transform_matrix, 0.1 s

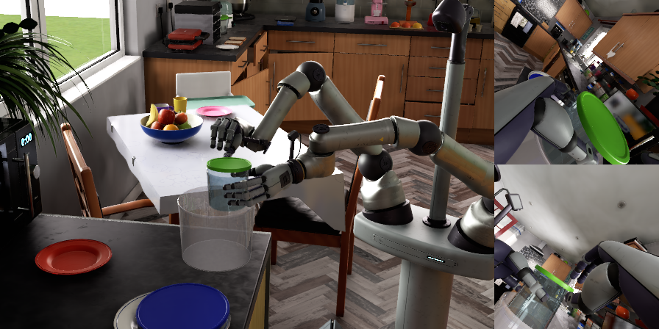R 640 -332 246, 81 42 -40, 35 19 92, 25, tips 16 31 137, 24 72 138, 6 73 138, -14 73 134. L 704 -249 201, 51 -84 -20, -85 -53 2, 97, tips 16 7 137, 28 -108 138, 6 -106 138, -16 -103 134. Camera 1935 789 846, -73 -59 -35, -63 77 1
right matrix: -0.459 0.354 0.815 0.640 0.888 0.191 0.418 -0.332 -0.008 0.915 -0.402 0.246; gripper: 0.025; thumb: 0.016 0.031 0.137; index: 0.024 0.072 0.138; middle: 0.006 0.073 0.138; ring: -0.014 0.073 0.134
left matrix: 0.122 -0.851 0.511 0.704 -0.155 -0.525 -0.837 -0.249 0.980 0.023 -0.196 0.201; gripper: 0.097; thumb: 0.016 0.007 0.137; index: 0.028 -0.108 0.138; middle: 0.006 -0.106 0.138; ring: -0.016 -0.103 0.134

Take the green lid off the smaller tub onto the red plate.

right matrix: -0.458 0.354 0.815 0.648 0.889 0.191 0.417 -0.324 -0.008 0.915 -0.402 0.242; gripper: 0.026; thumb: 0.016 0.030 0.137; index: 0.024 0.073 0.138; middle: 0.005 0.073 0.138; ring: -0.014 0.074 0.134
left gripper: 0.082; thumb: 0.018 -0.034 0.139; index: 0.028 -0.081 0.139; middle: 0.005 -0.091 0.138; ring: -0.018 -0.099 0.134
